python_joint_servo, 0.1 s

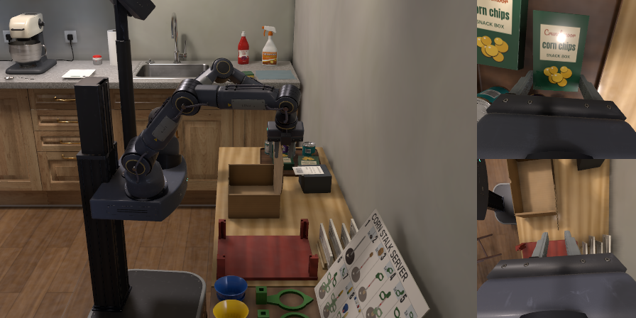R joints 6 36 -5 47 4 99 -103, 559 -289 288, -3 37 -93, 100 8 0, 32. L joints 27 49 16 70 -19 61 -94, 566 326 32, 2 -26 -97, -100 -7 0, 88. Torso joints 476. Base. Camera 527 -1899 938, -6 92 -39, 100 7 0
right.servo_j([0.097, 0.628, -0.083, 0.822, 0.075, 1.729, -1.805])
right.gripper.move(0.032)
left.servo_j([0.468, 0.848, 0.275, 1.222, -0.327, 1.069, -1.632])
left.gripper.move(0.088)
torso.move(0.476)
base.move(0.000, 0.000, 0.000)

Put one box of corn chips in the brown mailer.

right.servo_j([0.097, 0.627, -0.083, 0.824, 0.075, 1.728, -1.805])
left.servo_j([0.465, 0.827, 0.276, 1.242, -0.323, 1.068, -1.618])
left.gripper.move(0.085)
